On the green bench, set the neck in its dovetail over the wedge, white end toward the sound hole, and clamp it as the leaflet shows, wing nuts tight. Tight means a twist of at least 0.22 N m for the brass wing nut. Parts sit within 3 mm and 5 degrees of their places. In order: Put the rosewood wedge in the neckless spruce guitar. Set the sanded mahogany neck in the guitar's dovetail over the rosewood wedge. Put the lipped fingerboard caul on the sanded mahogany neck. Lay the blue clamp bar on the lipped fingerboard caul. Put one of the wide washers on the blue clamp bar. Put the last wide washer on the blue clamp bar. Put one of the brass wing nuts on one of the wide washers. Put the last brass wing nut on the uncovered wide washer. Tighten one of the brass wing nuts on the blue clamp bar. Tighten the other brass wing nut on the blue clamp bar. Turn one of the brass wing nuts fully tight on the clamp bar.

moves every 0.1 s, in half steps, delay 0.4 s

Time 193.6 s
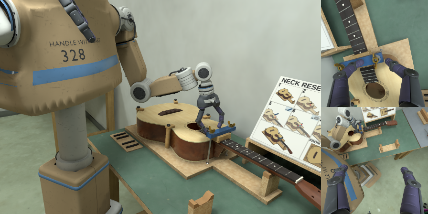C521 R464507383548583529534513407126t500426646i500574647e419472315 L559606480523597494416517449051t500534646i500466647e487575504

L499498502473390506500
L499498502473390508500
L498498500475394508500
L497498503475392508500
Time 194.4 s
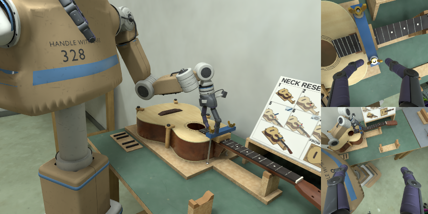C521 R464507383548583529534513407126t500426646i500574647e419472315 L559606480523597494551483416051t500534646i500466647e492572510

L499498502485436506500
L498496500494474501500
L498496500
hold
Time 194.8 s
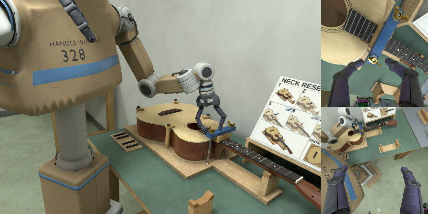C521 R464507383548583529534513407126t500426646i500574647e419472315 L559606480523597494595476480051t500534646i500466647e496571513

L499498502500502500500t500493500i500506500
L498500500502510500500t500487500i500512500
L498502500506524499500t500487500i500512500
L498500500514556497500i500512500
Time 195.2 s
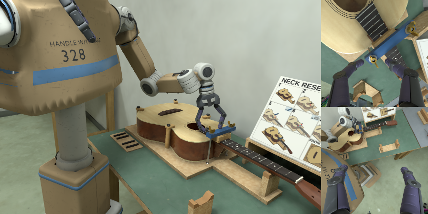C521 R464507383548583529534513407126t500426646i500574647e419472315 L559606480523597494597477501051t500534646i500466647e496570513

L496498501521588495500t500494500i500505500
L496498501525606492500i500505500
L498498500525606492500t500494498i500507498
L499498502525606492500t500490496i500514495
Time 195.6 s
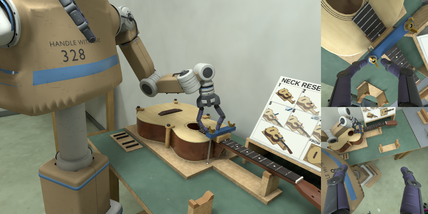C521 R464507383548583529534513407126t500426646i500574647e419472315 L559606480523597494595476481026t500521646i500478647e495571512

L497498503525606492500t500499500i500502500
L497498503525606492500i500500501
L498498500525606492500t500503501i500496502
L498498500525606492500t500502500
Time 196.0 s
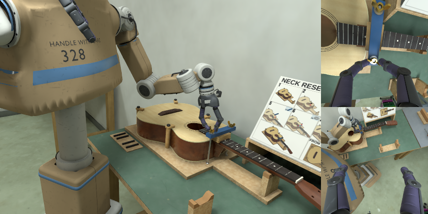C521 R464507383548583529534513407126t500426646i500574647e419472315 L559606480523597494553483417015t500516645i500484646e492573509

L498498500525606492500i500498501
L499498502525608492500t500501500
L499498502527608492500i500499500
L499498502527608492500
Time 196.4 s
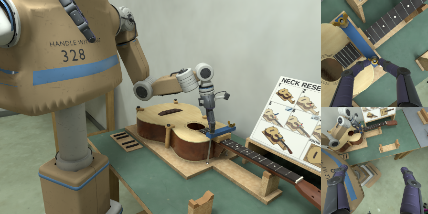C521 R464507383548583529534513407126t500426646i500574647e419472315 L559606480523597494479499402017t500517646i500484647e488574506

L497498503525608492500
L497498503525610494500t500499500
L499498502527608494500
L499498502527608492500i500501499
